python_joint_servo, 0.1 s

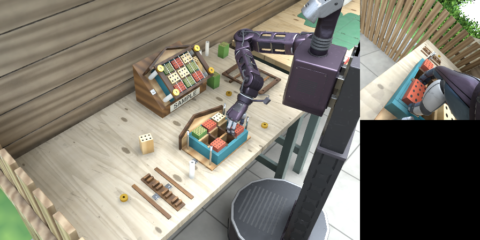R joints 80 6 -104 130 41 -62 60, 255 155 81, -1 1 -100, 25 97 0, 44, tips 12 10 105, 19 66 106, 5 66 105, -8 35 48, -18 34 44. Torso joints 660. Base. Camera -62 1165 1076, 37 -64 -67, -87 -50 0
arm.servo_j([1.400, 0.111, -1.823, 2.274, 0.719, -1.090, 1.052])
arm.gripper.move(0.044)
arm.move_thumb(0.012, 0.010, 0.105)
arm.move_index(0.019, 0.066, 0.106)
arm.move_middle(0.005, 0.066, 0.105)
arm.move_ring(-0.008, 0.035, 0.048)
arm.move_little(-0.018, 0.034, 0.044)
torso.move(0.660)
base.move(0.000, 0.000, 0.000)

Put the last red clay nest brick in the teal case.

arm.servo_j([1.397, 0.114, -1.826, 2.272, 0.716, -1.088, 1.049])
arm.gripper.move(0.029)
arm.move_thumb(0.013, 0.020, 0.104)
arm.move_index(0.019, 0.061, 0.105)
arm.move_middle(0.005, 0.061, 0.104)
arm.move_ring(-0.008, 0.035, 0.047)
